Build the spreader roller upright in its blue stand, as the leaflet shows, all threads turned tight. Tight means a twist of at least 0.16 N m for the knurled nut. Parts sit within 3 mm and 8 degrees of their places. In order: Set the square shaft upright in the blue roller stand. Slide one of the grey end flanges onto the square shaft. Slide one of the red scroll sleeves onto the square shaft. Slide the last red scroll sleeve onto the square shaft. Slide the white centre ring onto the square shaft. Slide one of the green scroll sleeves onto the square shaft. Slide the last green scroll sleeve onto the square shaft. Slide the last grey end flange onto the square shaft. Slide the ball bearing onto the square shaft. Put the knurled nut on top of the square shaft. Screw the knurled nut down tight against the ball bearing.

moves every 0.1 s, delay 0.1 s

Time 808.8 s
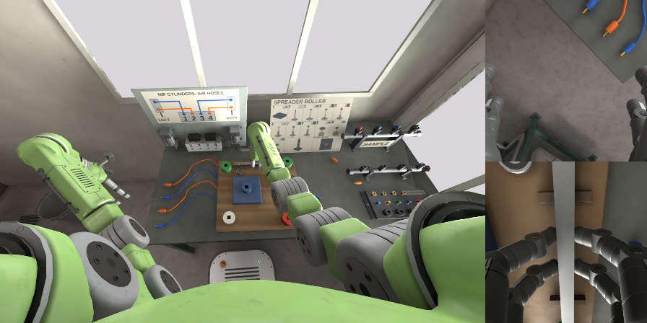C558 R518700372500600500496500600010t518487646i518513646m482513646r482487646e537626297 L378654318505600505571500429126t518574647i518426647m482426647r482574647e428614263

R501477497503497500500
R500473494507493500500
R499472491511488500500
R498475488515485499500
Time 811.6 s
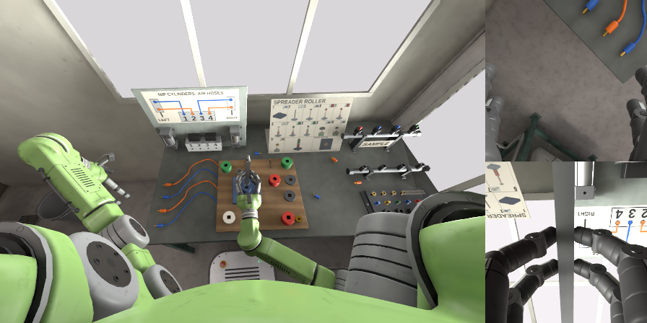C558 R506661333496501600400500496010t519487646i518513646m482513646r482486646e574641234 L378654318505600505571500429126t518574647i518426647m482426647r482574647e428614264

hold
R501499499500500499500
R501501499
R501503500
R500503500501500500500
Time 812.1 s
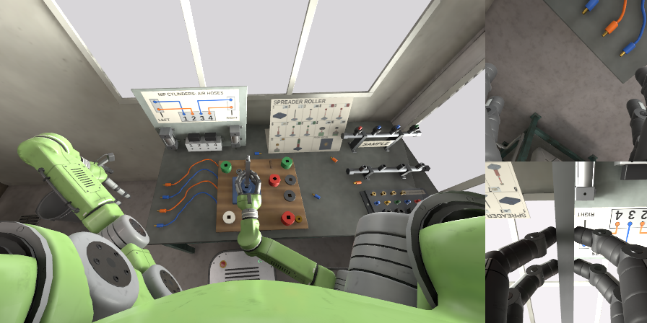C558 R506662333496501600400501496010t519487646i518513646m482513646r482486646e573641234 L378654318505600505571500429126t518574647i518426647m482426647r482574647e428614264

R500503499
R501504499
R501504499t500514493i500481491m500482492
R501504498
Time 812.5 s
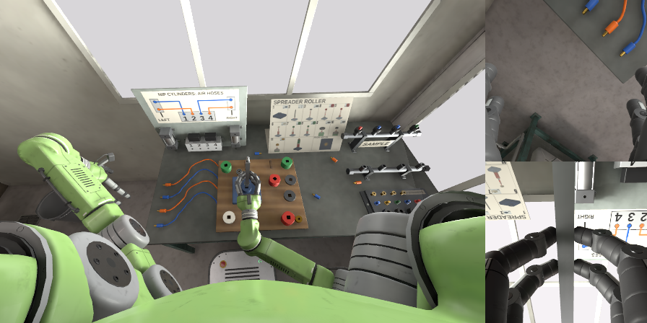C558 R506664334496500600400501496010t519487646i518513646m482513646r482486646e573641234 L378654318505600505571500429126t518574647i518426647m482426647r482574647e428614264

R501504498
R501504499
R501504499
R501504499
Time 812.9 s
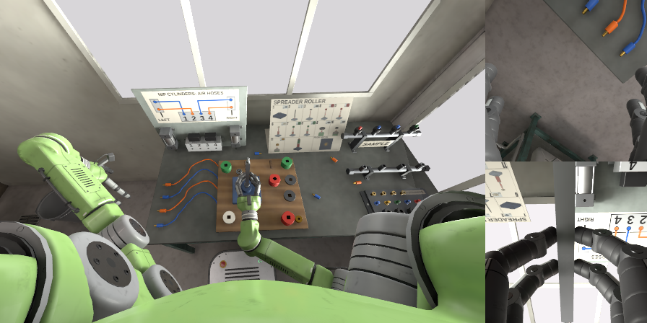C558 R506666334496500600400501496010t519487646i518513646m482513646r482486646e572641235 L378654318505600505571500429126t518574647i518426647m482426647r482574647e428614264

R501504499
R500503499
R500503499
R501504499
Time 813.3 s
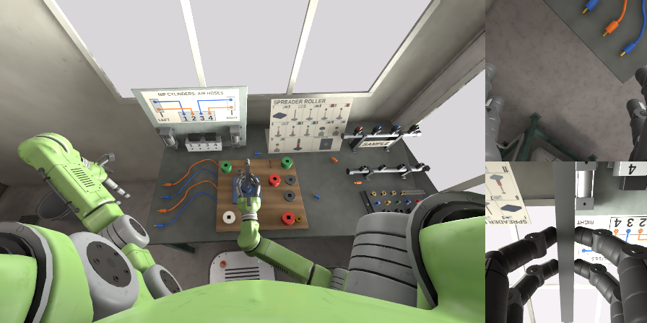C558 R506669333496500600400501496010t519487646i518513646m482513646r482487646e572642235 L378654318505600505571500429126t518574647i518426647m482426647r482574647e428614264

R501504499
R501503499
hold
R501500499
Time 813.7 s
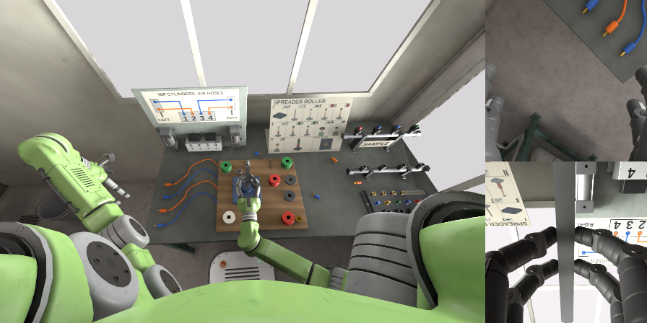C558 R506671333496500600400501496010t519487646i518513646m482513646r482486646e571642235 L378654318505600505571500429126t518574647i518426647m482426647r482574647e428614264

hold
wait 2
Rt500494499i500504499m500504499r500496499
Rt500495498
Rt500495498
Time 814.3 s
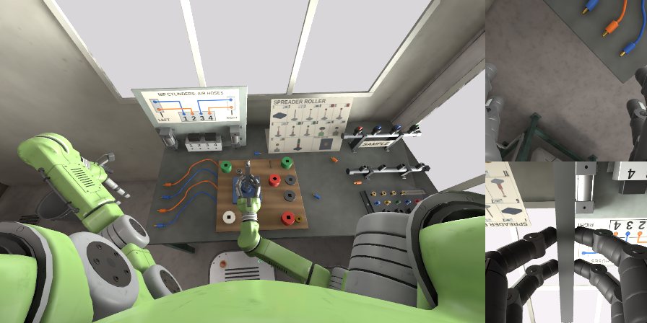C558 R506670333496500600400501496016t519484644i518515645m482515645r482484645e571642235 L378654318505600505571500429126t518574647i518426647m482426647r482574647e428614264

R501500499t500492500i500504499m500504499r500496499
Rt500492502i500506501m500506501r500494501
Ri500507501m500507501r500493501
Rt500497502i500507502m500508502r500493502
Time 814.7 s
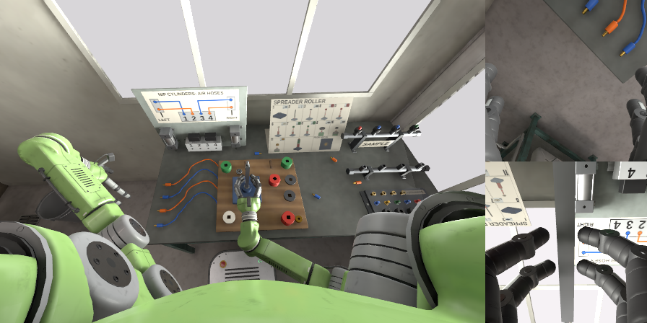C558 R506670334496500600400501496030t519475645i518521645m482521645r482478645e571642236 L378654318505600505571500429126t518574647i518426647m482426647r482574647e428614264

hold
Ri500503501
hold
hold
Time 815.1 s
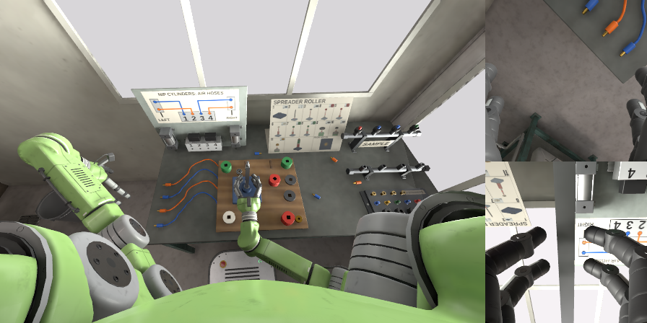C558 R506671334496500600400501496035t519474646i518526647m482526646r482474647e571642236 L378654318505600505571500429126t518574647i518426647m482426647r482574647e428614264

hold
hold
hold
hold
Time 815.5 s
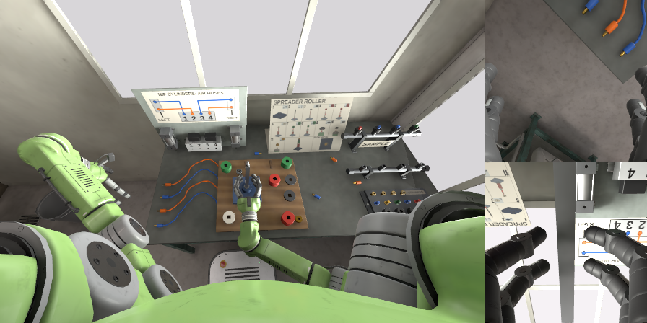C558 R506671334496500600400501496036t519474646i518526647m482526646r482474647e571642236 L378654318505600505571500429126t518574647i518426647m482426647r482574647e428614264

hold
R501499495t500499500i500502500m500501500r500498500
R501499491t500493500i500507500m500507500r500493500
R501498484t500487500i500512500m500512500r500488500
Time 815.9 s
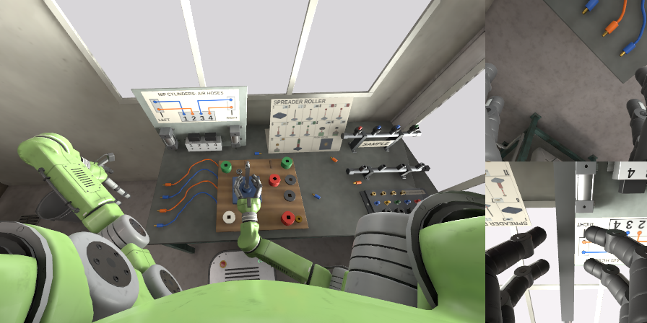C558 R506670332496500600400501496039t519472646i518528647m482528646r482472647e572642236 L378654318505600505571500429126t518574647i518426647m482426647r482574647e428614264

R501496479500499501500t500484500i500516500m500517500r500484500
R499493478499498506500t500483500i500518500m500518500r500482500
R496489479497497511500t500484500i500517500m500517500r500483500
R491483483496495517500
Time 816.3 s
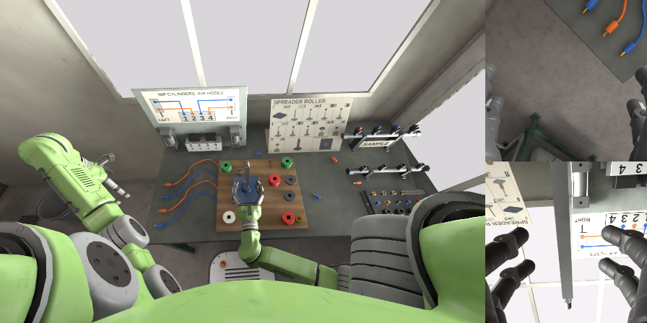C558 R506668324494501600400495494074t519454647i518544647m482545647r482455647e577641238 L378654318505600505571500429126t518574647i518426647m482426647r482574647e428614264

R488479487495494522500t500495500
R487476489493493525500
R486475490492493526500
R486475491491493527500
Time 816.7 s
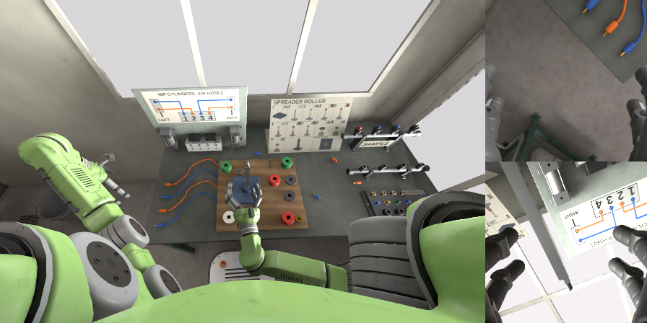C558 R499658318482508598411457487090t519447647i518553647m482553647r482447647e584638240 L378654318505600505571500429126t518574647i518426647m482426647r482574647e428614264

R486475490490494526500
R486474490490494526500
R486475491489495525500
R486475491488495525500
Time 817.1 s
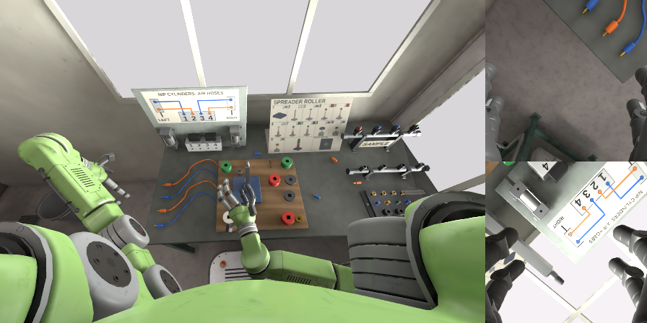C558 R493649315471513595432427489090t519447647i518553647m482553647r482447647e587636240 L378654318505600505571500429126t518574647i518426647m482426647r482574647e428614264

R486475490487495524500
R486475490486496523500
R487476491486496522500
R487478492487497520500
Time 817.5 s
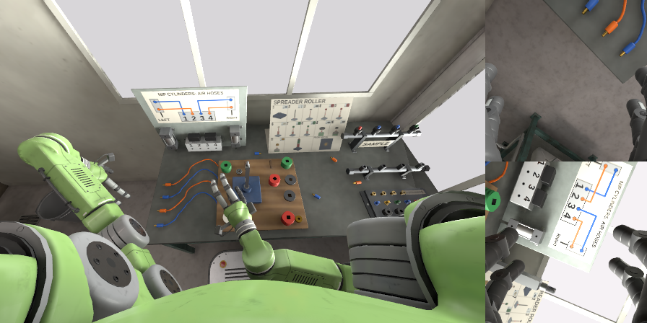C558 R486638311459520589463407504090t519447647i518553647m482553647r482447647e587635241 L378654318505600505571500429126t518574647i518426647m482426647r482574647e428614264

R489480493488498518500
R492485494490498513500
R496490496494499508500
R498495497
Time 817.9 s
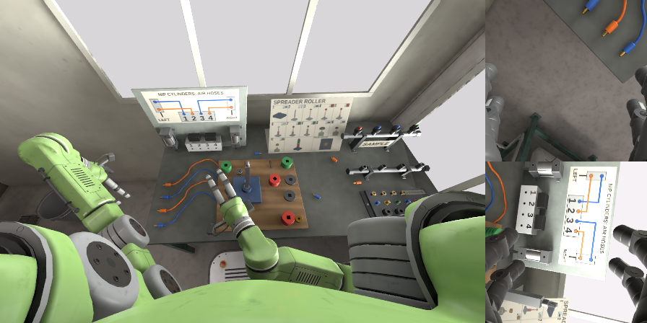C558 R482631308451524584485403519090t519447647i518553647m482553647r482447647e586635240 L378654318505600505571500429126t518574647i518426647m482426647r482574647e428614264

R500498498499500501500
R501500499
hold
hold
hold
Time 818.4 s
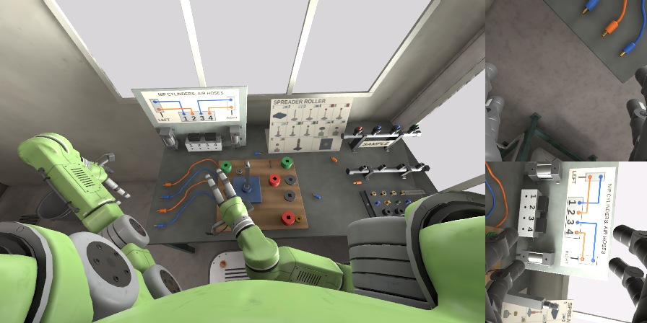C558 R481630308451524584487403521090t519447647i518553647m482553647r482447647e585635241 L378654318505600505571500429126t518574647i518426647m482426647r482574647e428614264

B500498500
B500490500
B500478500
B500467500
B499458500
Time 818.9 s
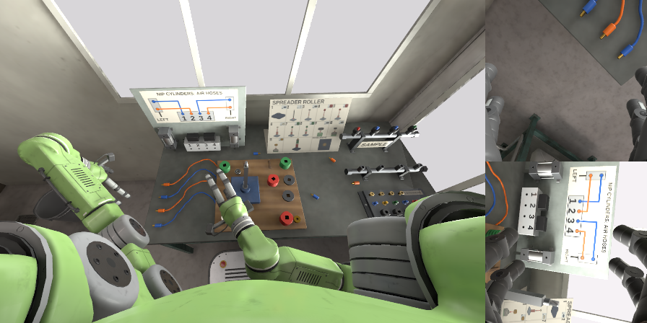C558 R483630308451525584487403521090t519447647i518553647m482553647r482447647e588635241 L379655318505600505571499429126t518574647i518426647m482426647r482574647e431614264

B499450500
B499443500
B499440500
B499439500
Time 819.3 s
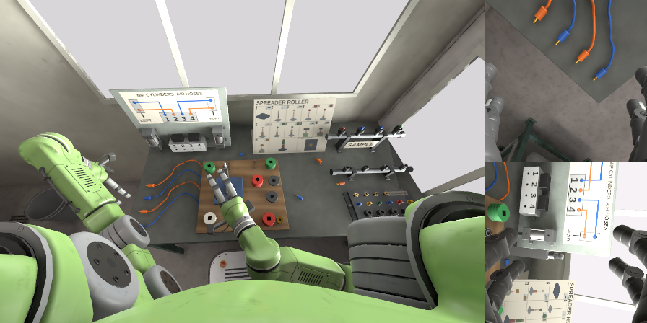C558 R482630308451524584487403521090t519447647i518553647m482553647r482447647e586635240 L379654318505600505571500429126t518574647i518426647m482426647r482574647e429614264

B499440500
B499442500
B499447500
B499454500
